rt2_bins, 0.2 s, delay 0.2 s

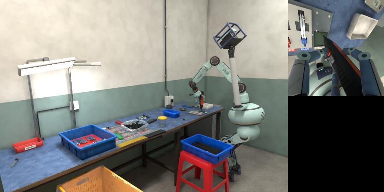R 367 66 141, -17 -51 -84, -24 -81 54, 43, tips 0 -31 146, 25 13 147, -26 13 147. Base. Camera -811 2046 622, 73 -66 -18, -67 -74 -3

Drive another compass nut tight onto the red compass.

0 128 129 135 128 128 128 204 128 127 128 128 128 128 128 129 128 128 128 128
